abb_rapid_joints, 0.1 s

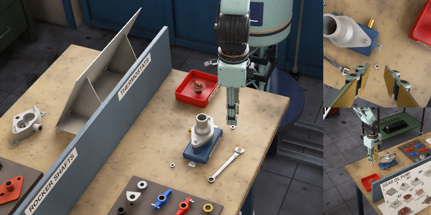R joints -13 45 106 0 28 -91, 766 173 69, 0 0 -100, -97 -26 0, 39. Torso joints 165. Camera 1946 618 1296, -63 -38 -68, -44 89 -9
MoveAbsJ [-13.3,45.1,106.5,-0.3,28.3,-91.4], vmax, fine, tool0;
g_MoveTo 39.5;
Set_torso [164.6];

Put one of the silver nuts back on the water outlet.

MoveAbsJ [-13.3,45.8,106.5,-0.4,27.7,-91.4], vmax, fine, tool0;
g_MoveTo 26.5;
